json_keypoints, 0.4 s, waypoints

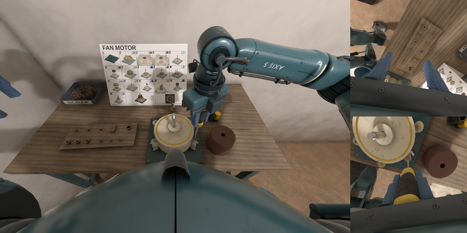R 347 -77 189, -1 -1 -100, 53 -85 1, 29. L 311 389 298, 1 0 -100, 94 34 1, 62. Base. Head 0 50. Camera 106 0 493, 64 0 -77, 0 -100 0
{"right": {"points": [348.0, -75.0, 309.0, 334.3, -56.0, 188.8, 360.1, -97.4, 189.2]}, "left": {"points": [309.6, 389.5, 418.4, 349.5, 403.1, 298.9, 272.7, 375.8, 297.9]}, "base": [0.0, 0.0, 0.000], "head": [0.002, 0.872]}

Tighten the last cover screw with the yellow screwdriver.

{"right": {"points": [348.5, -73.1, 303.0, 345.6, -64.6, 182.9, 348.8, -84.7, 183.1]}, "left": {"points": [309.6, 389.7, 419.0, 349.5, 403.3, 299.5, 272.6, 376.0, 298.6]}, "base": [0.2, -0.3, 0.000]}
